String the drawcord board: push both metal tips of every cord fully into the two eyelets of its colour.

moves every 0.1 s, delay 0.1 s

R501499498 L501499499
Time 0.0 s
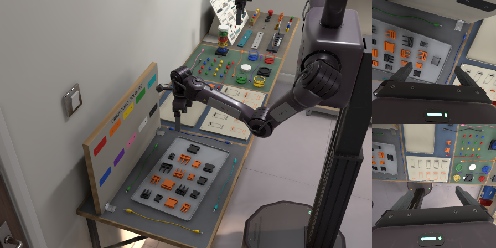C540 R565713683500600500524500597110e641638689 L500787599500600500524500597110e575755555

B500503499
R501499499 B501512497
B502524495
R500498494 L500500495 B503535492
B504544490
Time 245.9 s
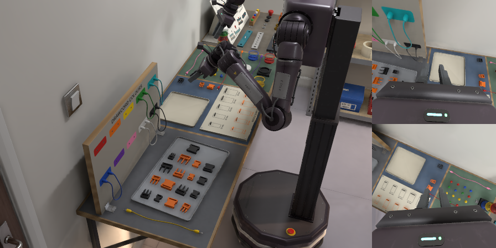C540 R544760737456590494486500599024e636716773 L511763647435573521530500595024e590756567

B503465500
B503470500
B502475500
B502480500
B502485500
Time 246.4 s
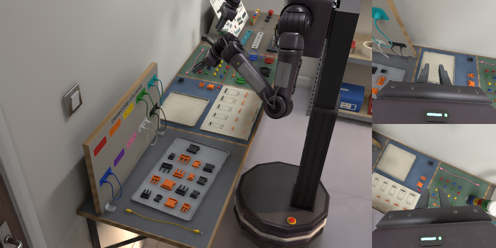C540 R549760752456590494486500599024e640716789 L516764663435573521530500595024e594756582

B501490500
hold
hold
L501499497500500500500
hold
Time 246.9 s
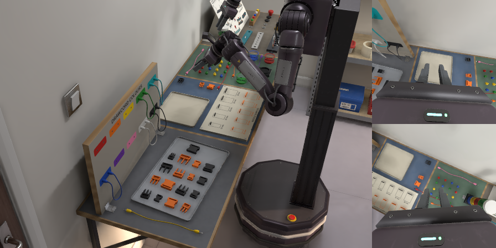C540 R549759754456590494486499599024e641716791 L516764664435573521530500595024e595756585

hold
L501500501
hold
hold
hold
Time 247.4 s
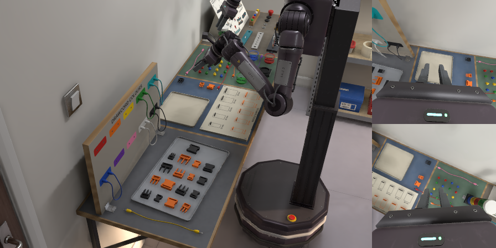C540 R549760754456590494486499599024e641716791 L516764665435573520530500595024e595756585

hold
R501503499e498504500 L501503499e499504502
R501509499e498511500 L501510499e499511502
R501517500e499518499 L501517499e499518501
R501523499e500522499 L500523499e496518496
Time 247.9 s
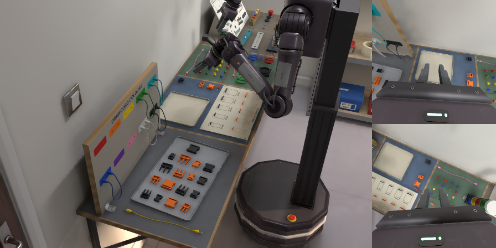C540 R549764754456590494486499599024e641720791 L516768665435573520530500595024e595760584

R501525499e500523499 L500526500e493515492
R501523499e500522499 L501523499e495517495
R500519499e499521500 L501519499e500521502
R501518499e498521500 L501519499e500522503
R501519499e498521500 L502519500e500522503
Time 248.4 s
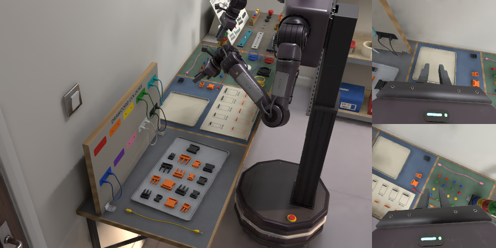C540 R549777754456590494486499599024e642732791 L516781665435573520530500595024e593770581

R501518499e498521500 L501518500e501523505
R501513499e496520500 L501514499e507528513
R501506499e497512500 L501507499e506520512
Le502507505
L501499499
